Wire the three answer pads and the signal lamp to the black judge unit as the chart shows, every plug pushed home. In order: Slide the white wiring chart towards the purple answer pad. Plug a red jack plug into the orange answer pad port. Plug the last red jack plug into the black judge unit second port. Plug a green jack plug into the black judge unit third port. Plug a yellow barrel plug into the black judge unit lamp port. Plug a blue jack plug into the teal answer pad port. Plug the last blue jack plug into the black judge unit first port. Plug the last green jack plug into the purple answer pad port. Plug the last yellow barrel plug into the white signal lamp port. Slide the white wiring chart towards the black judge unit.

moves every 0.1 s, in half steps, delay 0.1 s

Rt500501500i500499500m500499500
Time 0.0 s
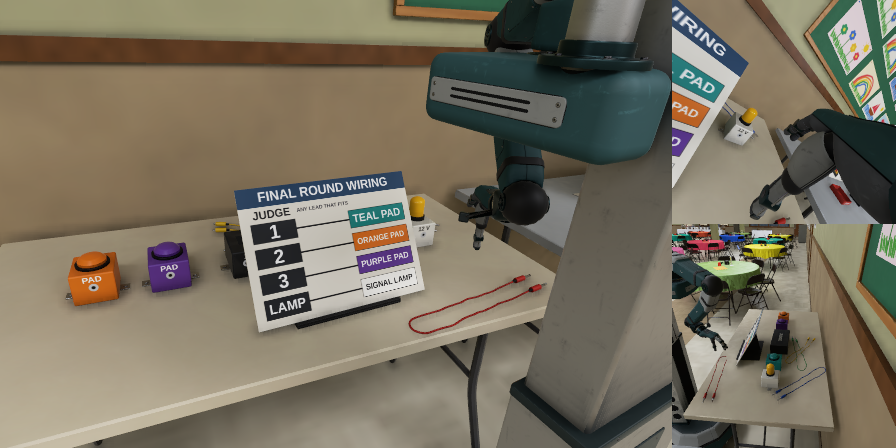C525 R577597467501588548510452587096t515488623i521606624m504606625e582501478

R487508508498494500500t500512501i500488501m500488500
R467522520496486501500t500511501i500486501
R450520541496482503500t500514501i500487500m500488500
R441502562497480505500t500513500i500488500m500488500
R446472578499484506500t500512500i500488500m500488500
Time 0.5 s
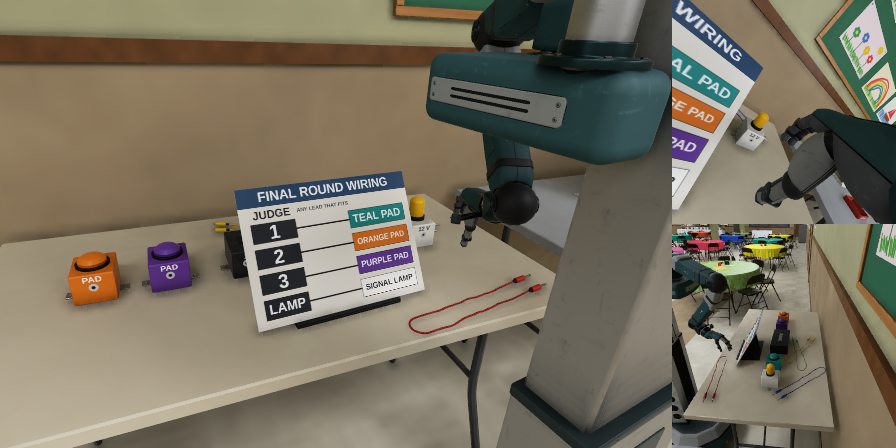C525 R570600472496589546502454589074t515502625i521590625m504593625e576499479

R459444582499492506500t500512500i500488500m500488500
R462428577495494507500t500510500i500495500m500489500
R457422572487494506500t500503500i500495500m500495500
R443424560474490502500t500502500m500496500
R427426547461484498500t500499500i500499500m500499500
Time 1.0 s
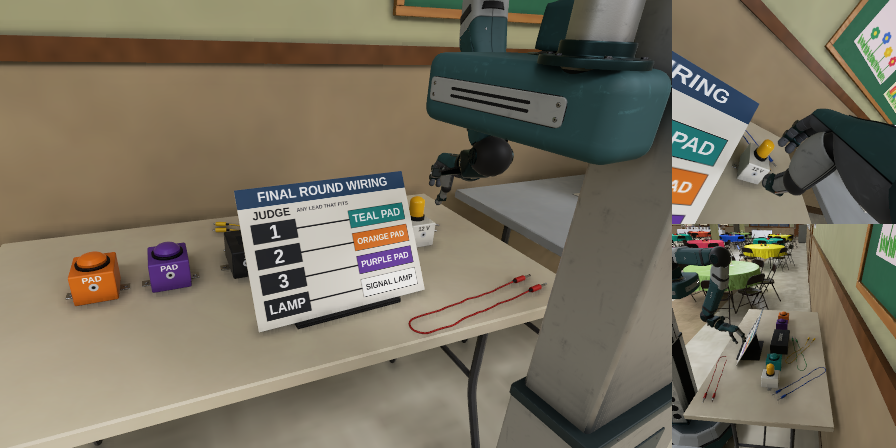C525 R558585492487591539497460592046t515516625i521577625m504577625e566471480

R413432529450480492500t500508499i500495499m500496499
R405444514443478487500t500501500i500499500m500499500
R399456503441476485500t500508499i500495499m500497499
R390468498444476483500t500499500i500502500m500501500
R383478493448478482500
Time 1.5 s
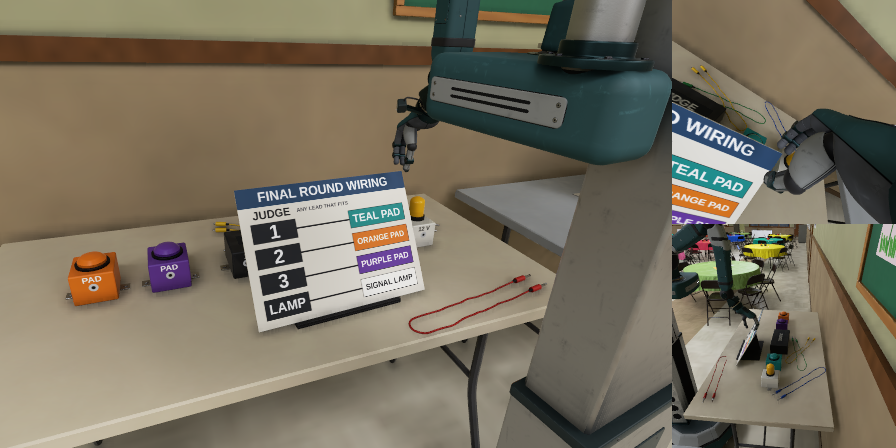C525 R536571496493600493478505597036t515521624i521572625m504574625e554432463

R380488487455480483500i500503501
R380496483461480482500
R381504481465480482500
R387508480469484483500
R395508481473486482500
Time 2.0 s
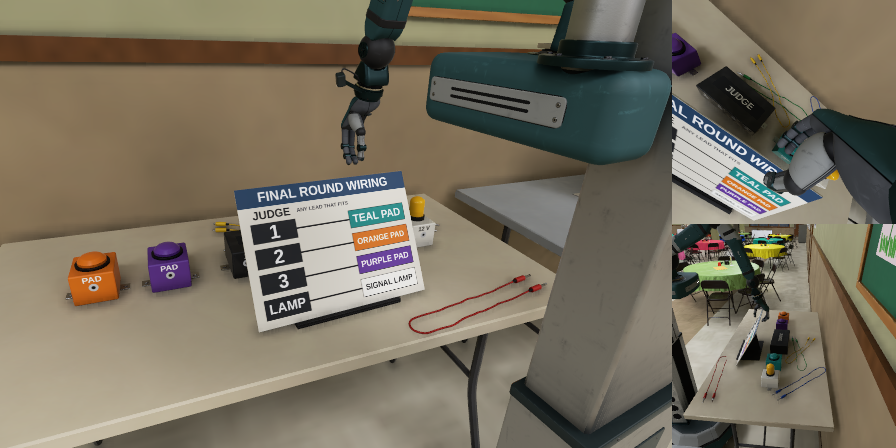C525 R507569492513590458465544583041t515519624i521575626m504575625e539431455

R410508482477488484500
R427506486484492487500
R452504492488496492500
R479502495495498497500
hold
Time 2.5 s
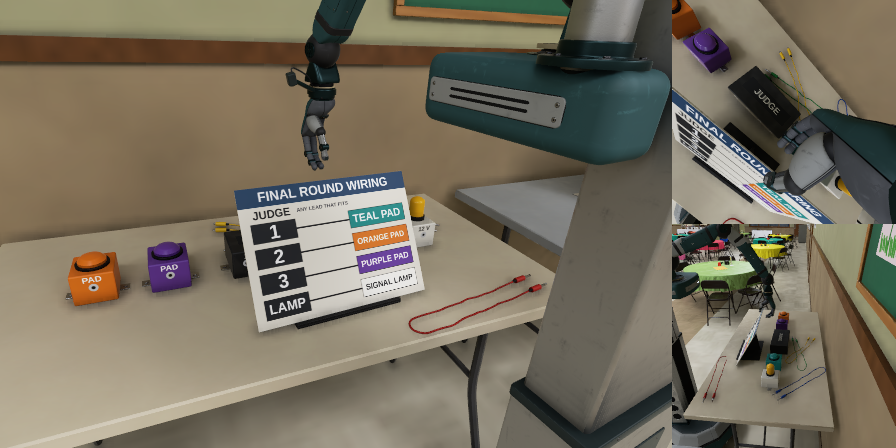C525 R488570488526580446466561572041t515519624i521575626m504575625e526443454

hold
hold
hold
hold
Re502502498
hold
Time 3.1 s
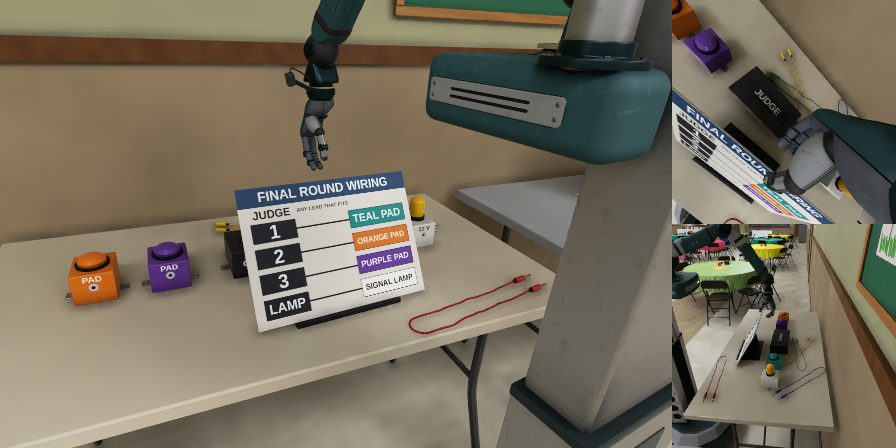C525 R489570488526580446465560572041t515519624i521575626m504575625e526443454

R500498500e503504495
Re505504495
Re507508493
Re507508493
Re507510493
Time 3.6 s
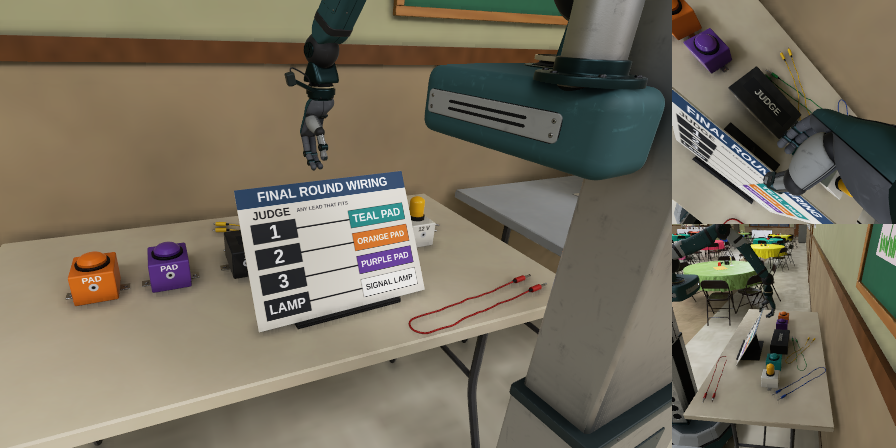C525 R489570488526580446465560572041t515519624i521575626m504575625e527444453

R500498502e507510493
Re509512490
Re509512490
Re511514490
Re510516488
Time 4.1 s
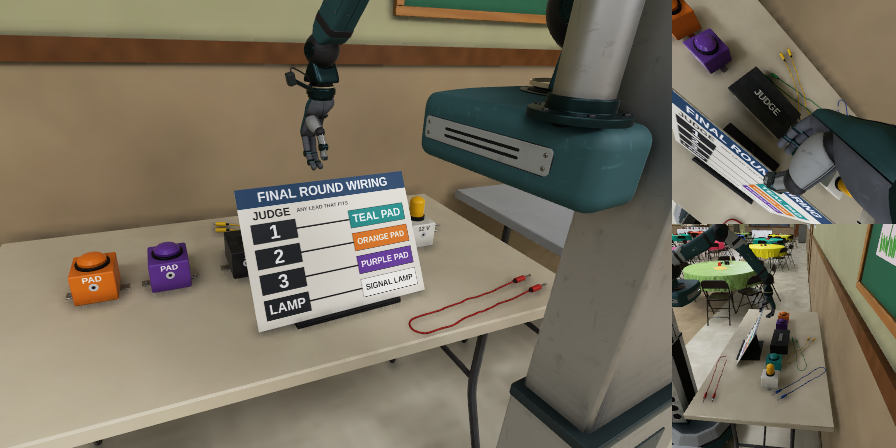C525 R489570488526580446465560572041t515519624i521575626m504575625e529447451

Re512518488
R500498500e512518486
Re512520486
Re512522486
Re512522486
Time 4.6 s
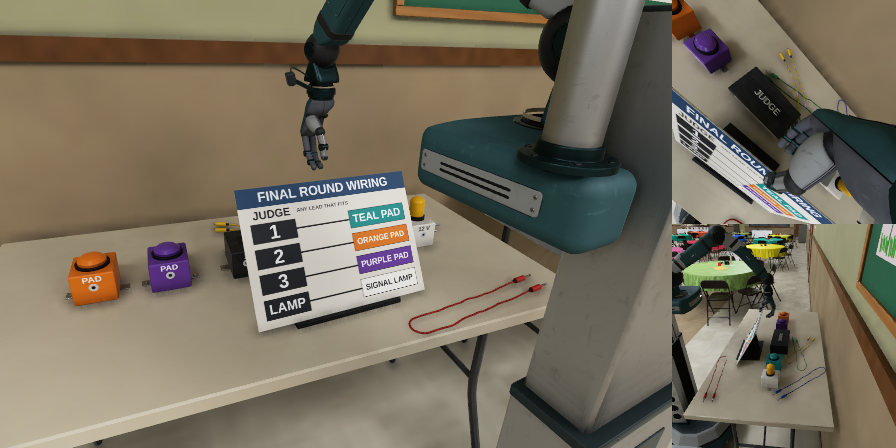C525 R489570488526580446465560572041t515519624i521575626m504575625e532451447

Re512522486
Re512522488
Re510524486
Re512524488
Re512524488
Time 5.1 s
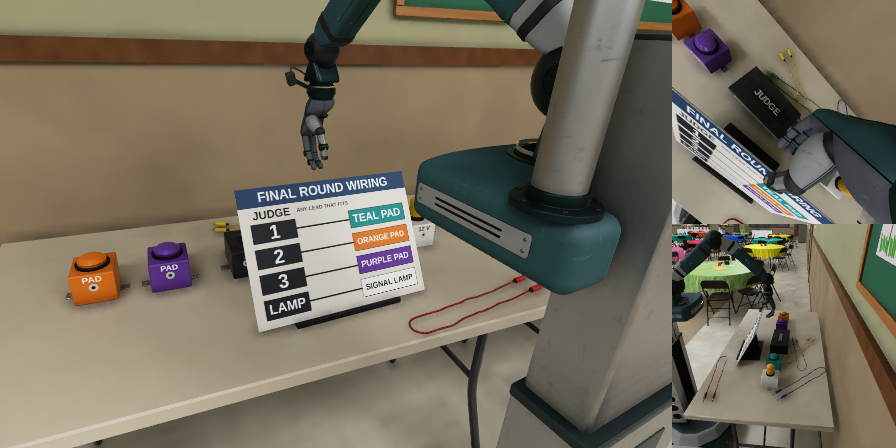C525 R489570488526580446465560572041t515519624i521575626m504575625e535457443

Re510526486
Re510528486
Re510528486
Re510528488
Re510528488
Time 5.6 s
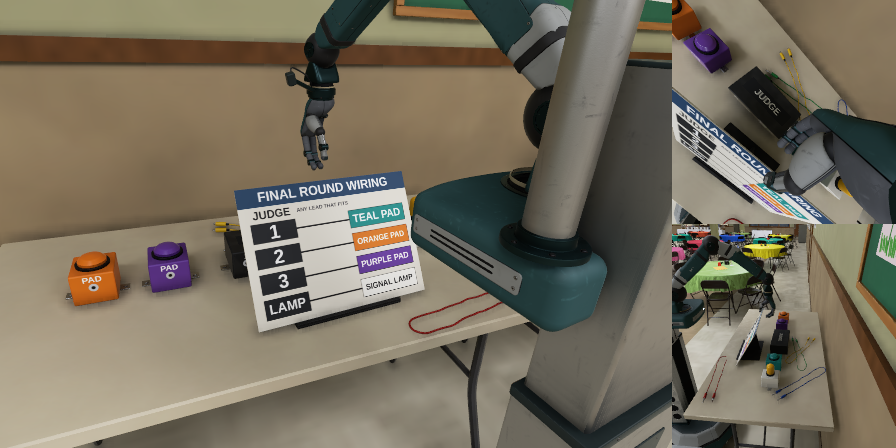C525 R489570488526580446465560572041t515519624i521575626m504575625e538464440

Re510530488
Re510532488
Re510532488
Re511530490
Re509526492
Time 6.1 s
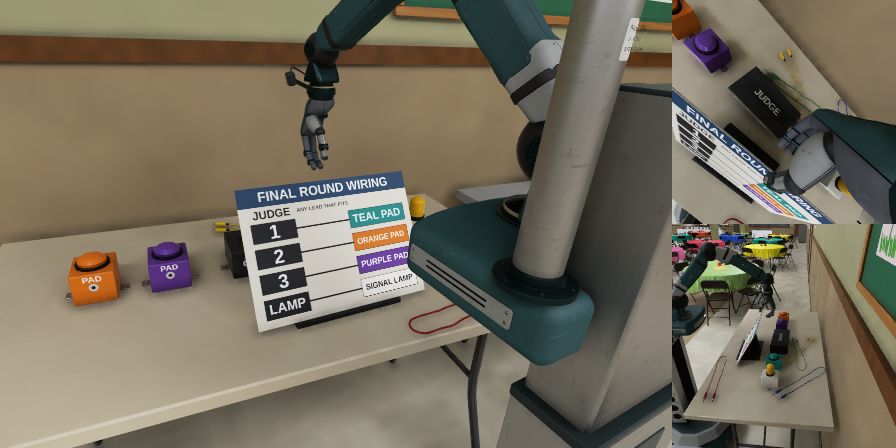C525 R489570488526580446465560572041t515519624i521575626m504575625e541471437

R500502500e505524493
Re503520493
Re503518495
hold
Re502512498
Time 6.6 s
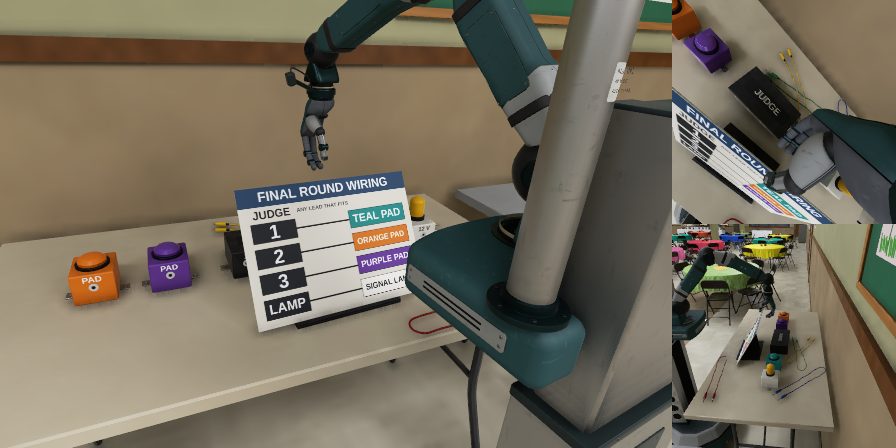C525 R489570488526580446465560572041t515519624i521575626m504575625e542477435

hold
hold
Re500504498
hold
hold
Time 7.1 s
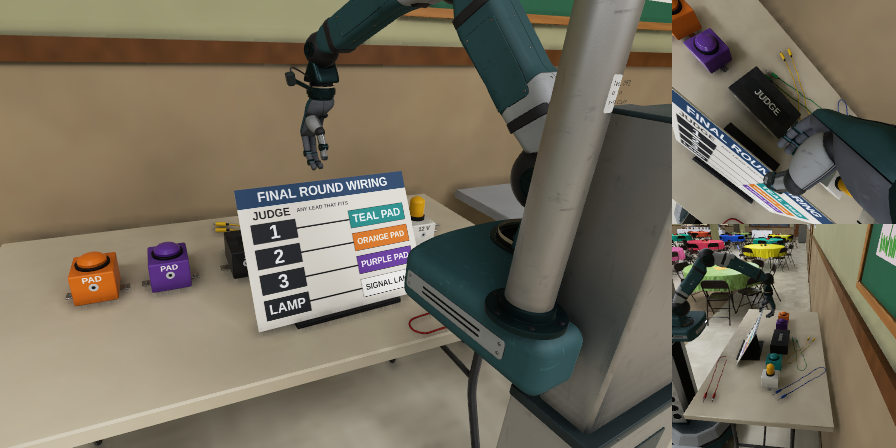C525 R489570488526580446465560572041t515519624i521575626m504575625e543479434

hold
hold
R500500498t500498500i500502499m500502500
R500498498i500502499
R502498498i500502500
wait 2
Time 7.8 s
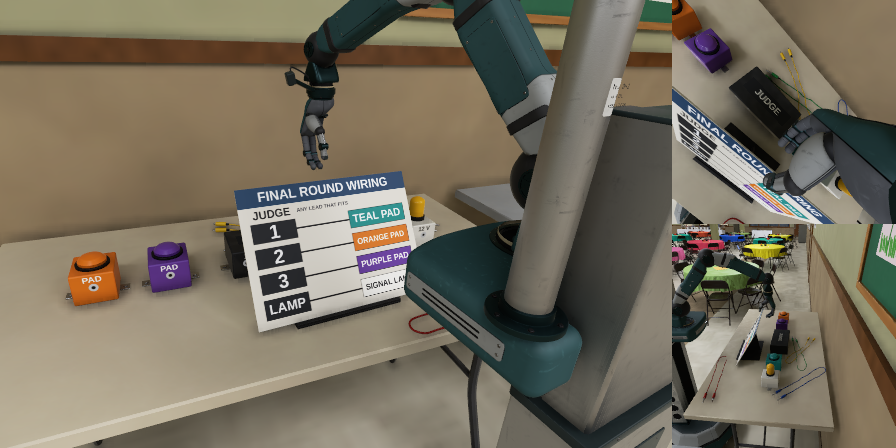C525 R489570487526580446465560572044t515517624i521577625m504577625e543479434

hold
R503516491
R507534483
R512548474
R514554471
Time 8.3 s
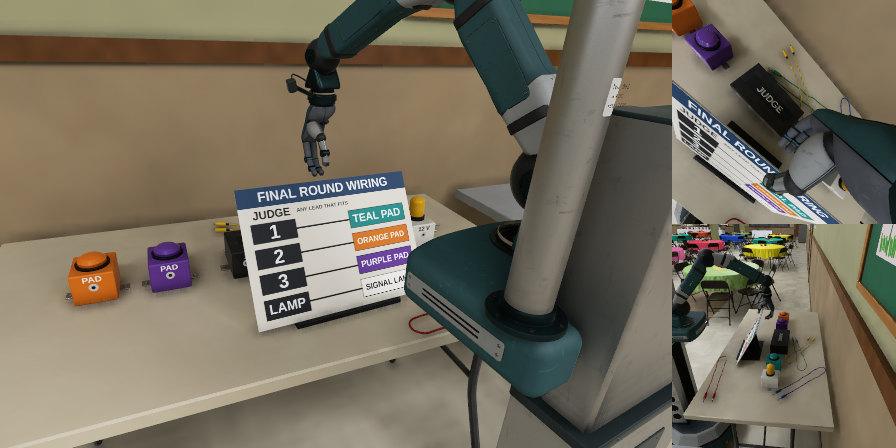C525 R490574485526580446465560572045t515517624i521577625m504577625e543479434

R514550473
R513544478
R509536482
R508528487
R505516491
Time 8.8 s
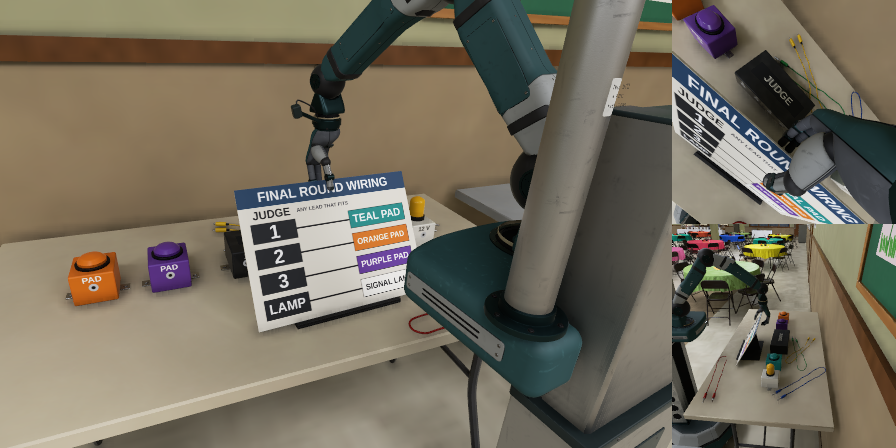C525 R493586479526580446465560572045t515517624i521577625m504577625e543478433

hold
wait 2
Rt500505500i500495500m500496500
hold
Ri500495500m500496500
Rt500504500i500495500m500496500
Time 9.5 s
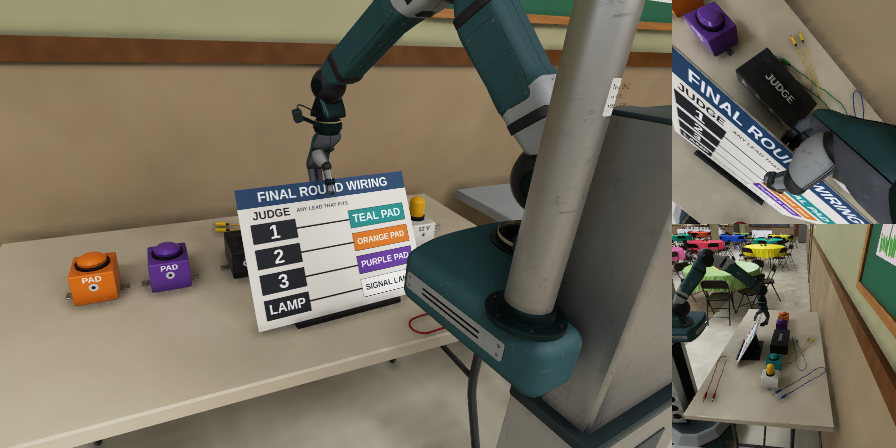C525 R493587478526580446465560572038t515520624i521574625m504574625e542478433

Ri500495500m500496500
Rt500503500i500495500m500496500
Rt500503500i500495500m500496500
Rt500504500i500495500m500496500
Ri500495500m500496500
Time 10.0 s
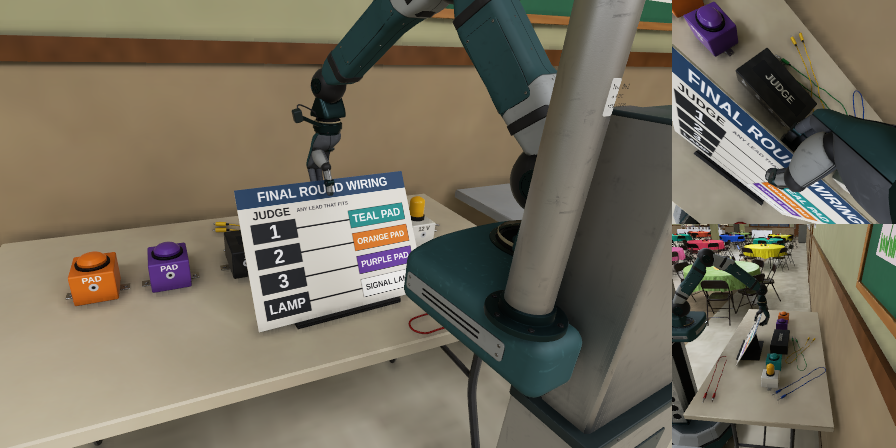C525 R493587478526580446465560572027t515525624i521566625m504568625e542478433

Rt500504500i500495500m500496500
Rt500504500i500495500m500496500
Rt500504500i500495500m500496500
Rt500504500i500494500m500496500
Rt500504500i500494500m500496500
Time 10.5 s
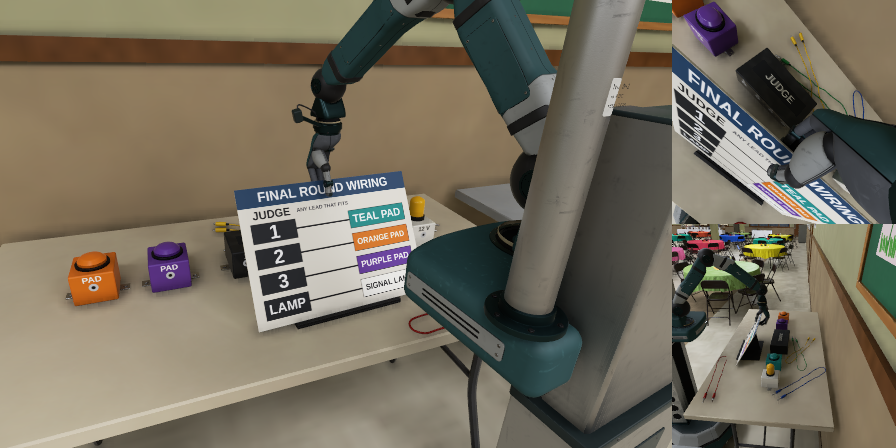C525 R493587478526580446465560572015t515531624i521559626m504562625e542478433

Rt500504500i500494500m500496500
Rt500504500i500499499m500496500
Rt500504500m500496500
Rt500504500m500495500
Rt499504500m500495500
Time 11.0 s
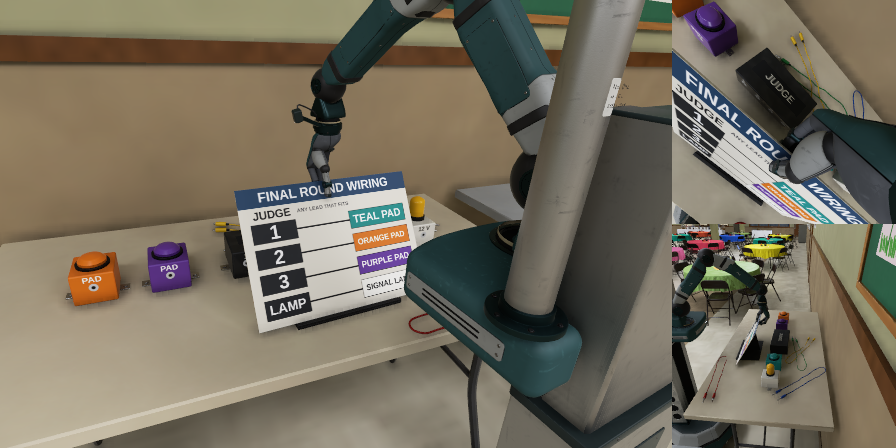C525 R493587478526580446465560572004t516536624i521555625m504556625e542478433

Rt499504500m500498500
Rt500506498i500496499m500498499
Rt502519492i499488495m500494496
Rt504530484i498481491m501489494
Rt505532482i498480489m501488493
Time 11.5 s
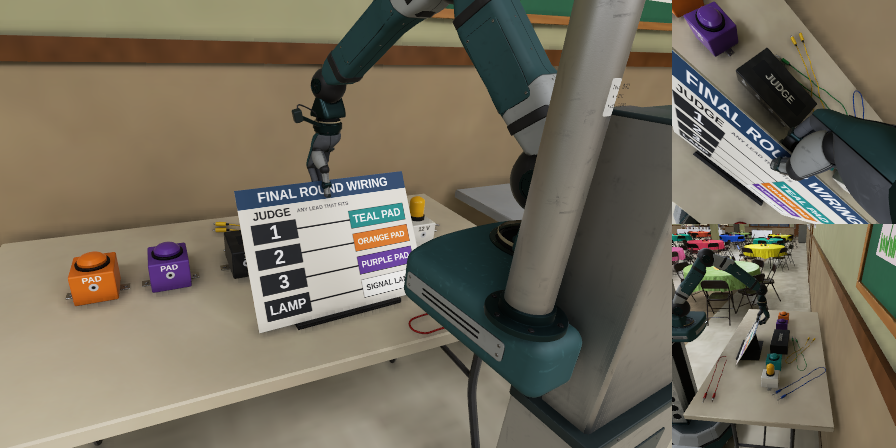C525 R493587478526580446465560572000t515540624i521553625m504554625e542478433

Rt504532483i497480490m501487494
hold
hold
Rm499488493
hold
R493496495
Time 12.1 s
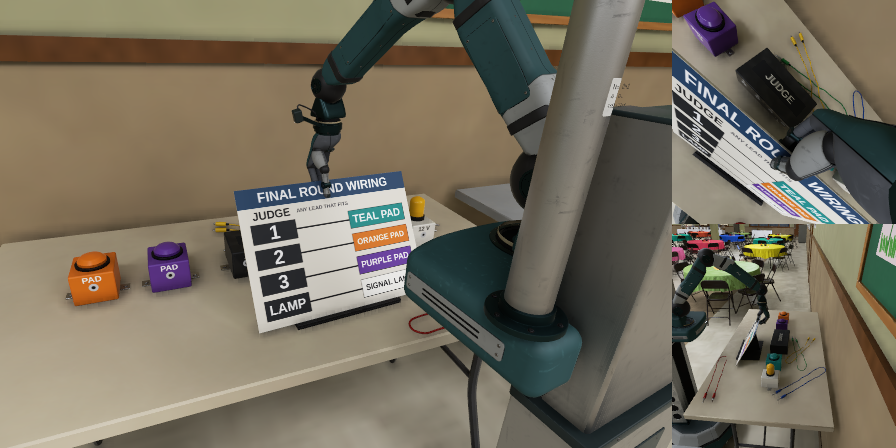C525 R493587478526580446465560572000t516541624i522552624m507553625e542478433

R481492485498500498500
R467492473
R458494464
R455496461
R455496459t505533482
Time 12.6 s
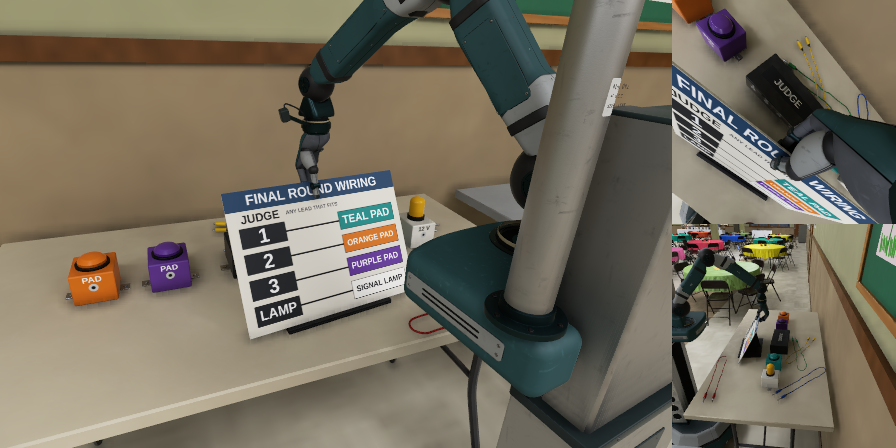C525 R486586472527579445466561571000t516540624i522552624m507553625e540479431

R455498459
R455498459
R455498459
R455498461500502500500
R455500461
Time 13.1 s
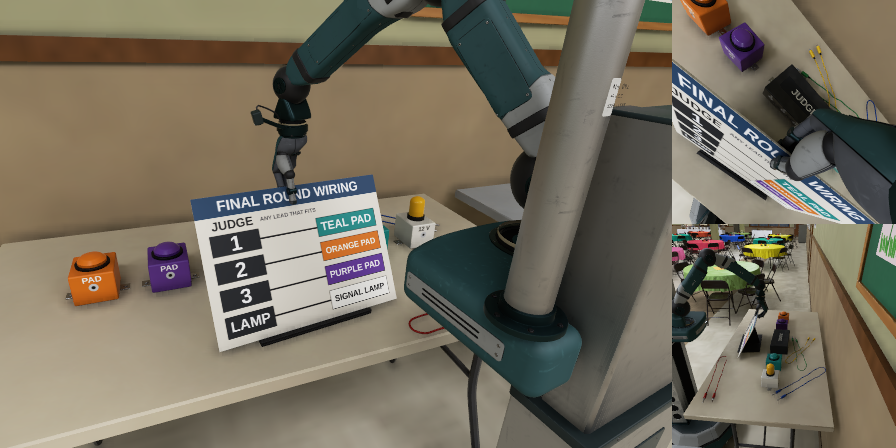C525 R474586462527579445466561572000t517540624i522552624m507553625e535480427

R455500461
R455498459500502500500
R455498459
R455498461500502500500
R455500461500502500500
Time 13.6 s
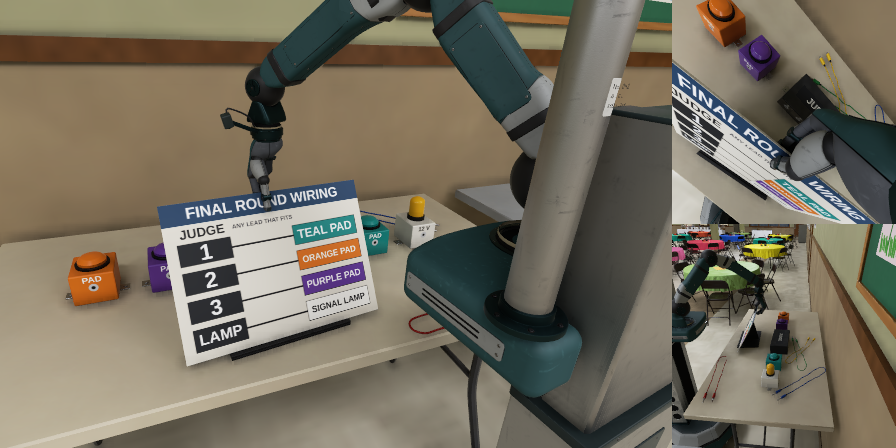C525 R462586451526579445466561572000t517540624i522552624m507553625e529482423

R455498461
R455498459t505533482m497487492
R455498459500502500500
R455498459t506533482m500488493
R455500461m504490495
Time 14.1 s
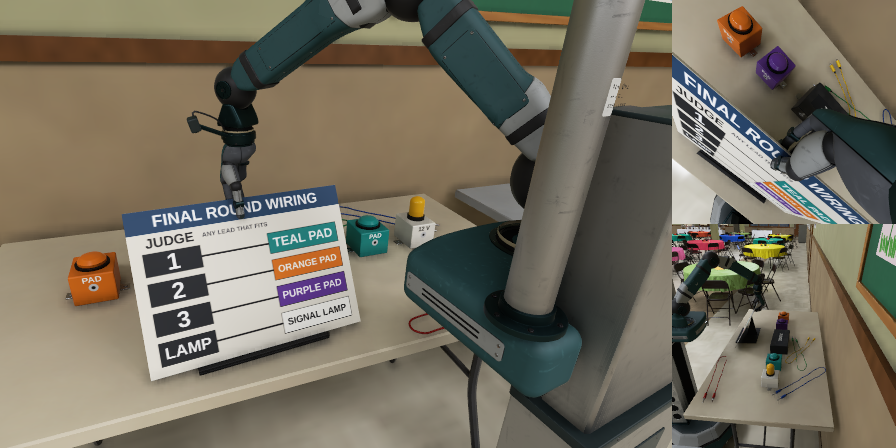C525 R450586441525580445467561573000t516540624i522552624m501552624e523485419

R455498461
R455498461i497481490m500488494
R455498461
R455500459
R455498459500502502500
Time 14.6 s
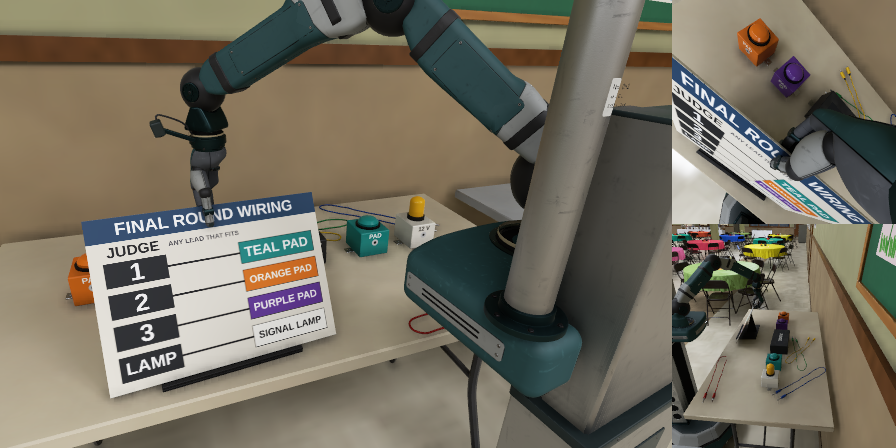C525 R438586431526580445467561573000t517541624i521552624m506553625e516490416

R455498461
R455498461
R455500461500502500500
R455500459
R455498459500504500500
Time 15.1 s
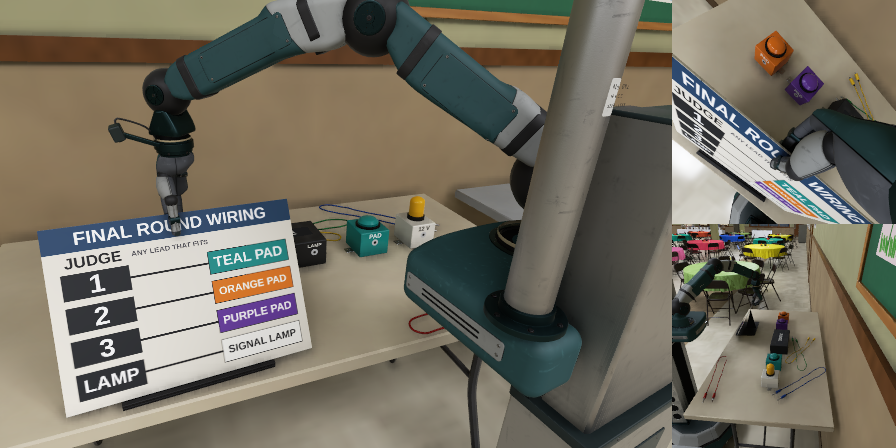C525 R426586420524580445468560573000t516541624i521552624m506553625e509497411

R457500461
R462502468
R471504474
R483504483
hold
